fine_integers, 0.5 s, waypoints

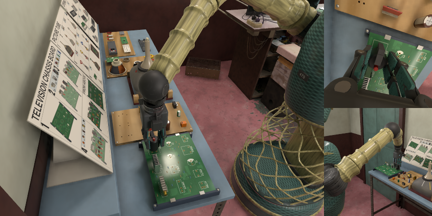R 849 163 73, 0 0 -100, -100 -10 0, 37. Camera 913 667 658, -13 -75 -65, -99 16 2
84902,16309,7288,-23263,21111,-88,3738

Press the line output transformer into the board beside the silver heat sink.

84706,16332,6288,-23272,21109,-114,32
